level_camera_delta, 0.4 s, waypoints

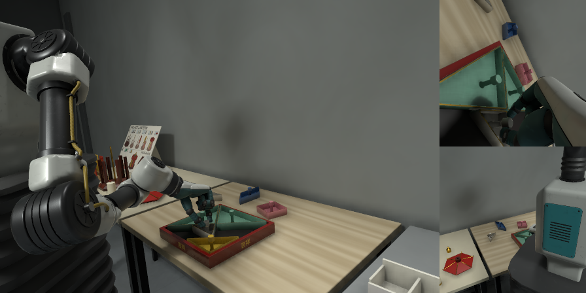R -69 349 792, 38 92 -14, 61 -13 79, 8, tips 15 28 124, 16 59 126, 7 45 63, -10 43 56, -22 42 51. Base. Camera 408, -2 17 99, 100 9 0

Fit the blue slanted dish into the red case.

R520470540501485500514t500493500i500514500m499499508r500498506l500498504
